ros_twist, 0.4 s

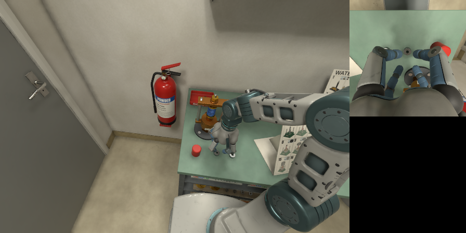R 400 13 900, 0 0 -100, 72 70 0, 44, tips 0 -31 158, 31 0 157, 0 31 158, -31 0 158. Base. Camera 16 173 1559, 62 8 -78, 13 -99 0

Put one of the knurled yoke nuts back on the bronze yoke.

twist: {linear: {x: -0.002, y: -0.001, z: -0.006}, angular: {x: 0.00, y: 0.00, z: 0.00}}
gripper: {position: 0.044}
thumb: {thumb_x: 0.000, thumb_y: 0.000, thumb_z: 0.000}
index: {index_x: 0.000, index_y: 0.000, index_z: 0.000}
middle: {middle_x: 0.000, middle_y: 0.000, middle_z: 0.000}
ring: {ring_x: 0.000, ring_y: 0.000, ring_z: 0.000}
cmd_vel: {linear: {x: 0.000, y: 0.000}, angular: {z: 0.000}}
